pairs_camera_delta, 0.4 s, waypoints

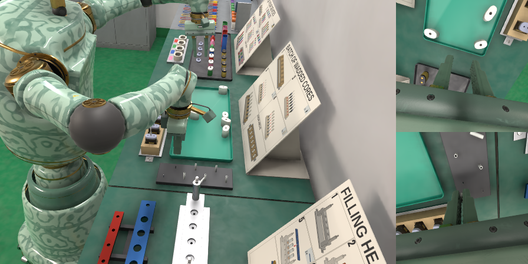R -58 47 913, -6 80 60, -6 60 -80, 5. L 10 -305 1249, 3 86 51, -100 2 2, 30. Base. Camera 678, 5 -80 -60

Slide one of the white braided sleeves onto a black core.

R: position x=-5 y=-83 z=+10 rotation rx=-0.1 ry=+0.0 rz=+0.1 grip=+2 | L: position x=+0 y=+0 z=+0
